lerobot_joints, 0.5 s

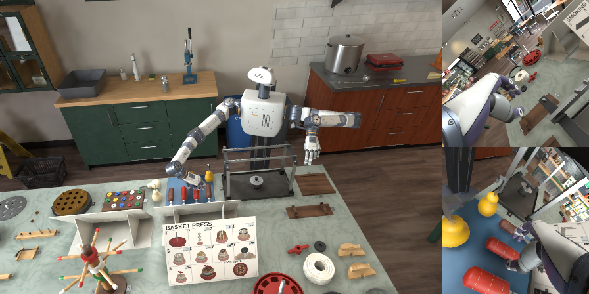R joints 73 30 -52 34 93 -106 -106, 633 -314 74, 0 0 -100, -34 94 0, 50, tips 15 15 124, 24 79 125, 6 79 125, -10 40 66, -21 39 59. L joints 119 76 -96 131 65 -76 62, 500 301 296, 26 2 -96, -96 -8 -26, 27, tips 15 -26 124, 24 -67 126, 7 -68 125, -10 -40 66, -21 -39 60. Torso joints 653. Base. Camera 1674 139 1274, -76 -21 -62, -24 97 -3
{"right_j1.pos": 73.4, "right_j2.pos": 29.8, "right_j3.pos": -51.8, "right_j4.pos": 33.9, "right_j5.pos": 92.9, "right_j6.pos": -106.0, "right_j7.pos": -105.6, "right_grip.pos": 52, "right_thumb_x.pos": 15.0, "right_thumb_y.pos": 14.6, "right_thumb_z.pos": 124.3, "right_index_x.pos": 24.1, "right_index_y.pos": 78.8, "right_index_z.pos": 125.0, "right_middle_x.pos": 6.5, "right_middle_y.pos": 79.4, "right_middle_z.pos": 125.3, "right_ring_x.pos": -9.9, "right_ring_y.pos": 40.1, "right_ring_z.pos": 66.2, "right_little_x.pos": -21.4, "right_little_y.pos": 38.7, "right_little_z.pos": 59.4, "left_j1.pos": 119.1, "left_j2.pos": 76.2, "left_j3.pos": -95.8, "left_j4.pos": 130.5, "left_j5.pos": 64.7, "left_j6.pos": -76.1, "left_j7.pos": 61.6, "left_grip.pos": 28, "left_thumb_x.pos": 14.9, "left_thumb_y.pos": -25.9, "left_thumb_z.pos": 124.5, "left_index_x.pos": 23.7, "left_index_y.pos": -67.5, "left_index_z.pos": 125.7, "left_middle_x.pos": 6.8, "left_middle_y.pos": -67.7, "left_middle_z.pos": 125.0, "left_ring_x.pos": -9.7, "left_ring_y.pos": -40.3, "left_ring_z.pos": 65.8, "left_little_x.pos": -21.4, "left_little_y.pos": -38.7, "left_little_z.pos": 59.7, "t1.pos": 653.4, "forward.pos": 0.0, "left.pos": 0.0, "turn_left.pos": 0.0}

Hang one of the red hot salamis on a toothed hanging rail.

{"right_j1.pos": 71.8, "right_j2.pos": 28.8, "right_j3.pos": -51.8, "right_j4.pos": 31.3, "right_j5.pos": 91.9, "right_j6.pos": -104.1, "right_j7.pos": -108.5, "right_grip.pos": 52, "right_thumb_x.pos": 15.1, "right_thumb_y.pos": 14.4, "right_thumb_z.pos": 124.3, "right_index_x.pos": 24.1, "right_index_y.pos": 78.9, "right_index_z.pos": 125.0, "right_middle_x.pos": 6.5, "right_middle_y.pos": 79.5, "right_middle_z.pos": 125.3, "right_ring_x.pos": -10.0, "right_ring_y.pos": 40.1, "right_ring_z.pos": 66.1, "right_little_x.pos": -21.1, "right_little_y.pos": 38.7, "right_little_z.pos": 59.6, "left_j1.pos": 119.1, "left_j2.pos": 76.2, "left_j3.pos": -95.8, "left_j4.pos": 130.5, "left_j5.pos": 64.7, "left_j6.pos": -76.0, "left_j7.pos": 61.6, "left_grip.pos": 28, "left_thumb_x.pos": 14.9, "left_thumb_y.pos": -26.0, "left_thumb_z.pos": 124.5, "left_index_x.pos": 23.7, "left_index_y.pos": -67.5, "left_index_z.pos": 125.7, "left_middle_x.pos": 6.7, "left_middle_y.pos": -67.8, "left_middle_z.pos": 125.0, "left_ring_x.pos": -9.7, "left_ring_y.pos": -40.3, "left_ring_z.pos": 66.0, "left_little_x.pos": -20.7, "left_little_y.pos": -38.6, "left_little_z.pos": 59.3, "t1.pos": 653.3, "forward.pos": -0.1, "left.pos": 0.2, "turn_left.pos": 0.0}
